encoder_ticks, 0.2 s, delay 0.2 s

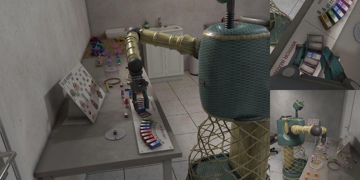R joints 106 48 72 131 97 58 -17, 542 -46 844, 1 35 -94, 99 12 5, 47. Torso joints 517. Base. Camera 790 1150 1449, -17 -91 -38, -97 22 -9
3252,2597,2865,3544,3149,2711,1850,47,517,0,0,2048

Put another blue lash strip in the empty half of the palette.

3273,2537,2848,3518,3169,2777,1879,43,517,0,0,2048
